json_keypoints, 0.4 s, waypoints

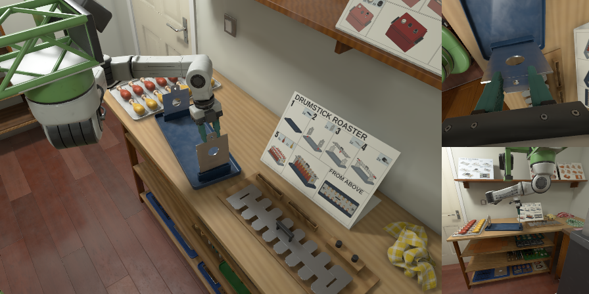R 741 30 1103, 4 -16 -99, 97 -22 8, 40. Base. Camera 191 -699 1905, 46 56 -68, 77 -63 0
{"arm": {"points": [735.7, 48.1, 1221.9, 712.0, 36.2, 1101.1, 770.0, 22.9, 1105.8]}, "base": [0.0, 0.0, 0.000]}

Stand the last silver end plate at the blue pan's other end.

{"arm": {"points": [732.1, 48.8, 1214.0, 712.4, 35.9, 1093.6, 762.6, 24.4, 1097.6]}}
